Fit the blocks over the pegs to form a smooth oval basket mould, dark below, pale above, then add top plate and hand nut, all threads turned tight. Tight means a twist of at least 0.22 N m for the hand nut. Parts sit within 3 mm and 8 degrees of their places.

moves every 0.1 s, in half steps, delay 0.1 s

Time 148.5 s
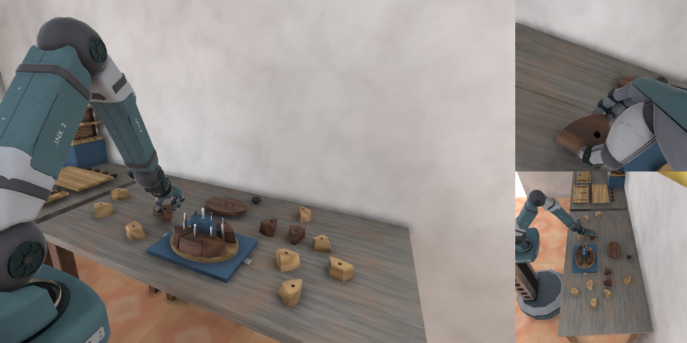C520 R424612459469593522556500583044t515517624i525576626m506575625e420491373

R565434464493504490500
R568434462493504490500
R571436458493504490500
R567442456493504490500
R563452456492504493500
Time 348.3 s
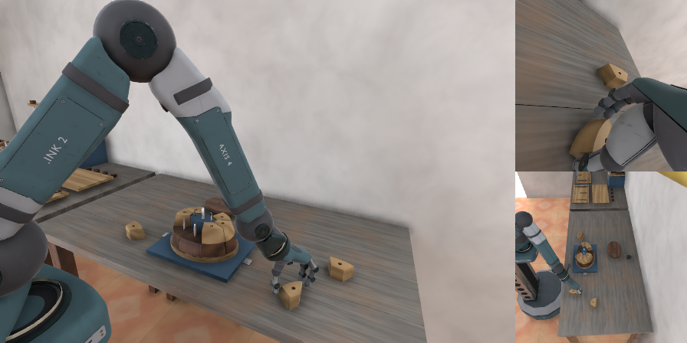C520 R524620380500600500590500543066t515504624i524583625m506588626e460491346

Rt500503500
hold
hold
R500492500498498501500t500492500i500509500m500509499
R499486498497498499500
R500480496496496497500t500493500m500507500
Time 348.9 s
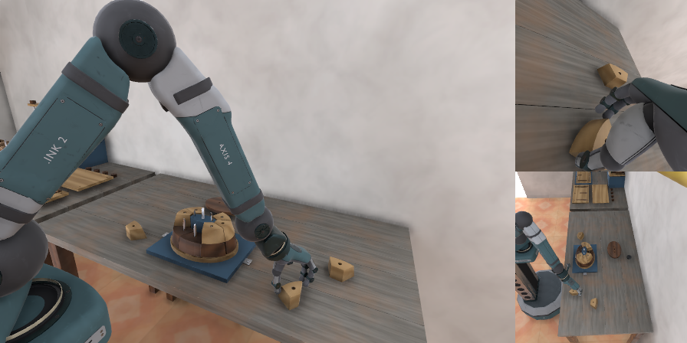C520 R524619380500600499590500544063t515508624i524586625m507586625e459491345

R499478494496494497500i500502500
R498480492495494498500
R498486492495494498500
R500492496
hold
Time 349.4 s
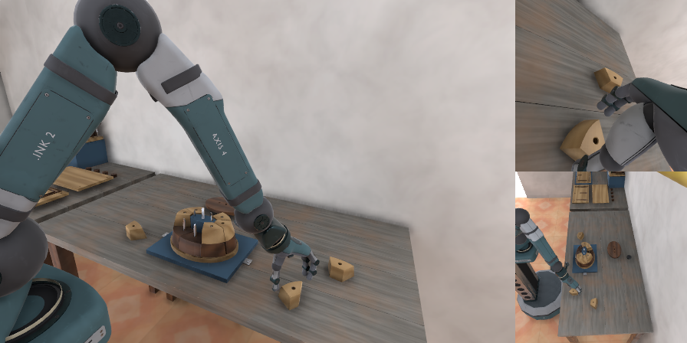C520 R524615379502600496588500548077t515501624i524593625m507593625e456488343

hold
hold
R500506500t500505500i500494500m500495500
R500512500
R500520500500502500500t500505500i500494500m500495500
R500524500t500505500i500494500m500495500
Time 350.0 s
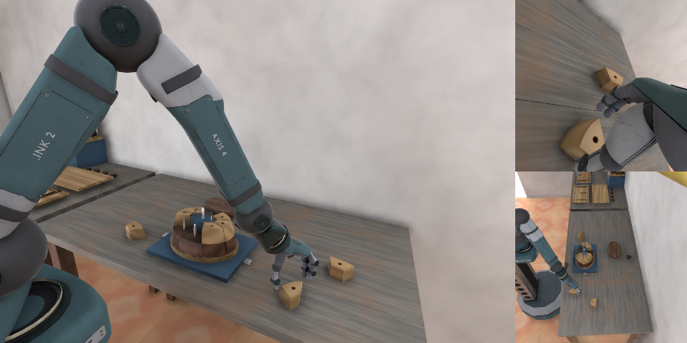C520 R524615378502600495587500549070t515504624i524589625m507590625e456488343

R499522498500502500500t500505500i500494500m500495500
R500514500t500505500i500494500m500495500
R500508500t500504500i500495500m500495500
Rt500504500i500495500m500495500
Rt500504500i500495500m500495500
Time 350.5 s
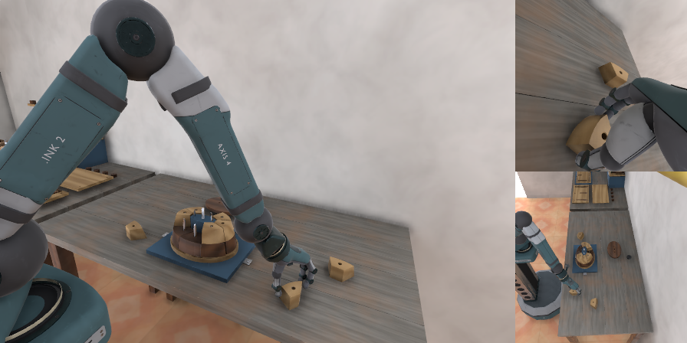C520 R524620378502600496588500548056t515510624i524580625m507582626e460491345

Rt500504500i500495500m500495500
Rt500504500i500495500m500495500
Rt500499500i500495500m500500499
Ri500495500
Ri500495500m500501500
Ri499495500
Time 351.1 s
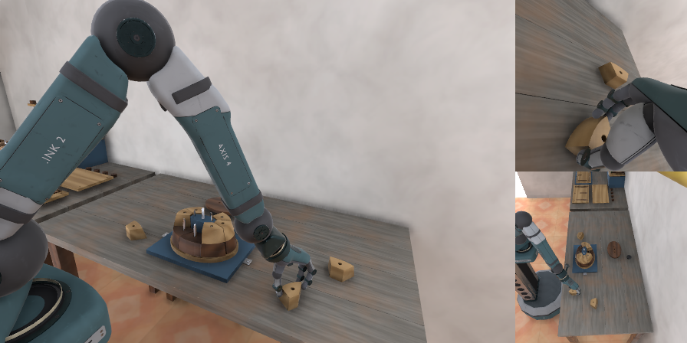C520 R524620378502600496588500548049t515511624i524573625m507578625e460491345

Ri499495500
Ri500495500
Ri500494500
Ri500494500
Ri499494500
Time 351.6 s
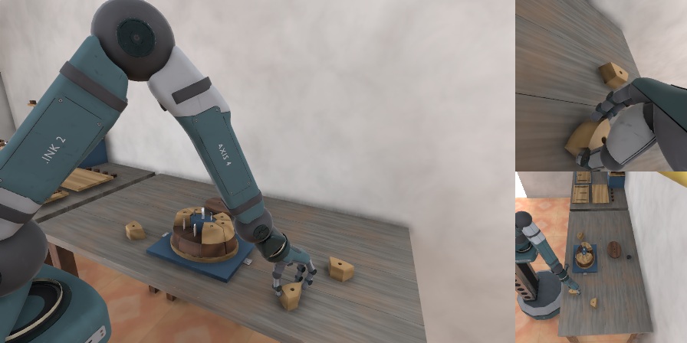C520 R524620378502600496588500548047t515510624i524567626m506579626e460491345

Ri499493500
Ri500492499
Ri500492499
Ri500492499
Ri499493499
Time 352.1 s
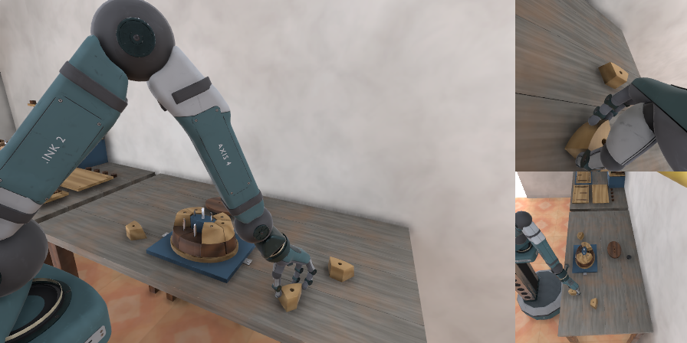C520 R524620378502600496588500548045t514509624i525559626m506579626e460491345

Ri499493499
Rt501507500i499498499m500497499
Rt501512500i499499499m500494499
Rt501512499
Ri499498499
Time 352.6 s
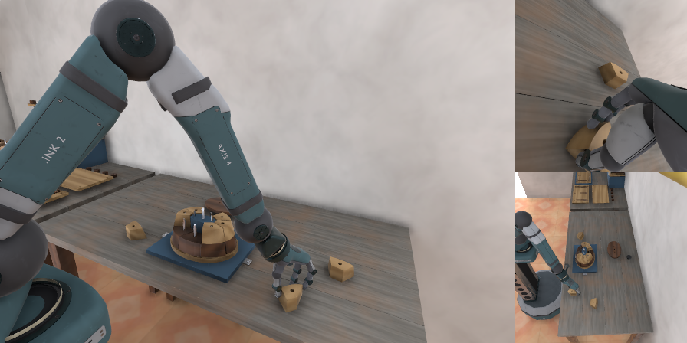C520 R524620378502600496588500548041t515510625i524554625m506579626e460491345

Rt500508499i499494499m500495499
Rt500505499i499494499m500496499
Rt500495501i501515502m500505501
Rt500487501i501534501m500512501
Ri502533501
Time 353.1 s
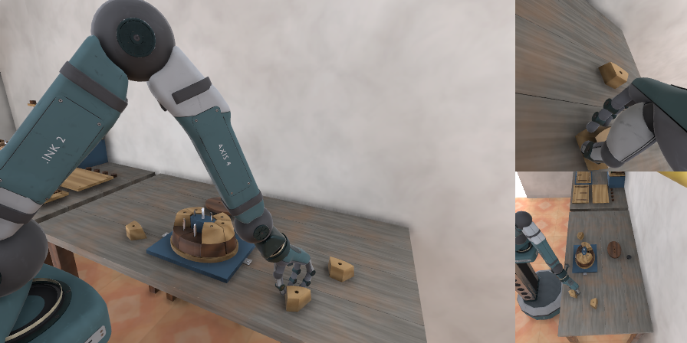C520 R524620378502600496588500548025t515522623i523551625m506573625e460491345

Ri500519499
Ri499507499
hold
hold
hold
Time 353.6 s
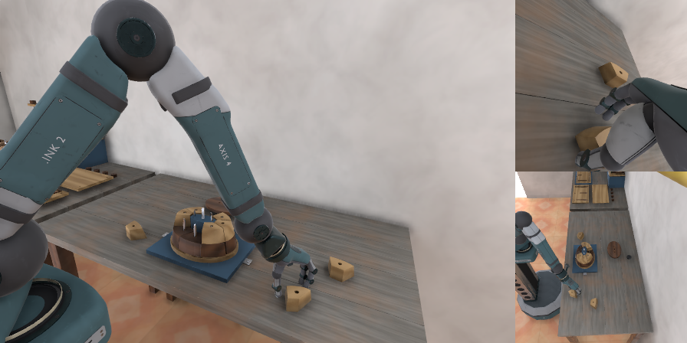C520 R524620378502600496588500548059t515509624i523584625m506584625e460491345

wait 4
R500494500
R500488500
R500482500
R500480500
R500480500
